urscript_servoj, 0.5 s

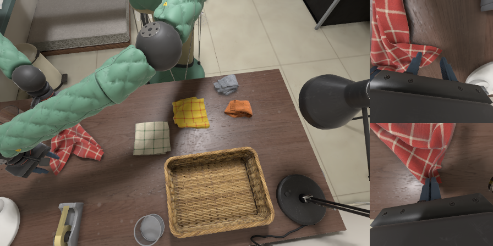R joints 94 60 -115 116 -108 57 34, 714 -304 28, 24 11 -97, 47 -88 2, 2. L joints 88 -7 -105 50 98 -77 -51, 911 -257 64, 0 0 -100, 95 -31 0, 46. Torso joints 591. Base. Camera 963 258 740, -39 -7 -92, -16 99 -1
servoj([1.6349, 1.0451, -2.0030, 2.0244, -1.8932, 1.0023, 0.5884]) # right
rq_move(250) # right
servoj([1.5418, -0.1302, -1.8353, 0.8699, 1.7152, -1.3407, -0.8980]) # left
rq_move(148) # left
set_torso([0.591])
set_base([0.000, 0.000, 0.0000])

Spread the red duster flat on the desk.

servoj([1.6314, 1.0437, -2.0043, 2.0229, -1.8977, 0.9996, 0.5918]) # right
rq_move(254) # right
servoj([1.5004, -0.1497, -1.8646, 0.8307, 1.7021, -1.3024, -0.9279]) # left
set_torso([0.594])
set_base([0.000, 0.000, 0.0002])
